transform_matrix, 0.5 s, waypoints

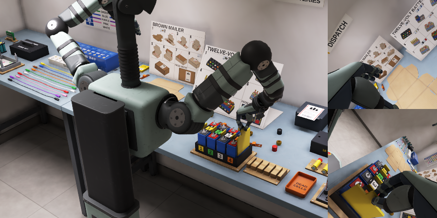R 390 -247 160, 0 3 -100, -3 100 3, 0, tips 13 32 105, 20 46 105, 6 45 105, -9 36 47. L 435 358 400, 0 0 -100, -100 0 0, 81, tips 13 10 103, 18 -89 104, 3 -89 105, -11 -90 102. Base. Camera -886 -959 1087, 65 57 -50, 63 -77 -6
right matrix: -0.999 -0.032 -0.001 0.390 -0.032 0.999 0.026 -0.247 0.000 0.026 -1.000 0.160; gripper: 0.000; thumb: 0.013 0.032 0.105; index: 0.020 0.046 0.105; middle: 0.006 0.045 0.105; ring: -0.009 0.036 0.047
left matrix: 0.000 -1.000 -0.002 0.435 -1.000 0.000 -0.001 0.358 0.001 0.002 -1.000 0.400; gripper: 0.081; thumb: 0.013 0.010 0.103; index: 0.018 -0.089 0.104; middle: 0.003 -0.089 0.105; ring: -0.011 -0.090 0.102
base: 0.000 0.000 0.000

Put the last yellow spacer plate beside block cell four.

right matrix: -1.000 -0.031 0.000 0.389 -0.031 0.999 0.027 -0.248 -0.001 0.027 -1.000 0.151; gripper: 0.001; thumb: 0.014 0.043 0.101; index: 0.019 0.040 0.103; middle: 0.005 0.038 0.101
left matrix: 0.000 -1.000 -0.001 0.434 -1.000 0.000 0.000 0.358 0.000 0.001 -1.000 0.400
base: 0.000 -0.001 0.000
